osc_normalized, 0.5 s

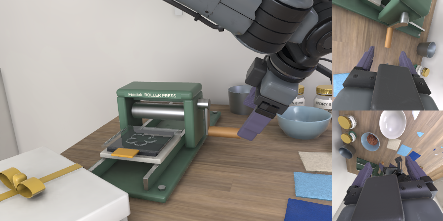R 459 -2 263, 3 19 -98, -83 -54 -13, 94. L 418 174 81, 39 46 -80, 90 -1 44, 71. Camera -149 114 278, 89 35 -30, 35 -93 -6

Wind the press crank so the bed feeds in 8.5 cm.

[0.000, 0.000, 0.000, 0.000, 0.000, 0.000, -1.00, 0.130, 0.156, -0.269, -0.001, 0.007, 0.007, 0.15]
